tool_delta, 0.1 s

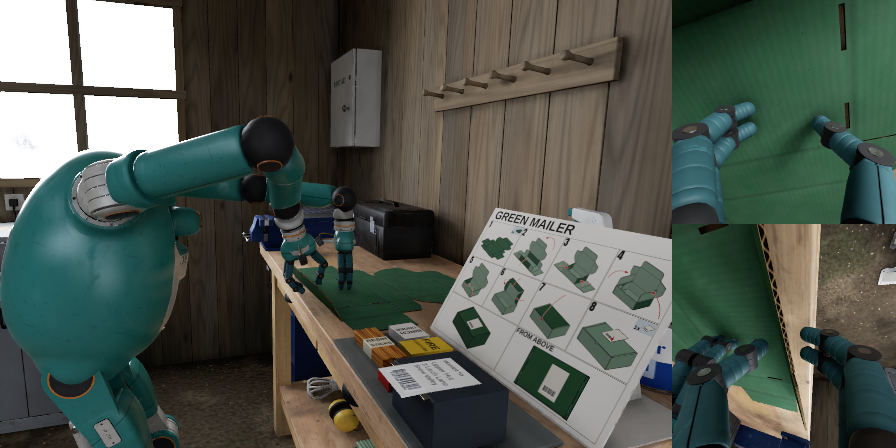R -68 333 1101, 22 92 33, -93 30 -22, 33, tips 0 -25 146, 12 25 147, -12 25 147. L 26 356 1204, 1 100 -1, -6 1 100, 58, tips 0 38 146, 12 -38 147, -12 -37 146. Base. Camera 375, 0 16 99, 100 -1 0

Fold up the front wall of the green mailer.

R500499501500500500492t500505500i500495500m500495500 L502502509500501500499t500500500i500502501m500500500 B500500500
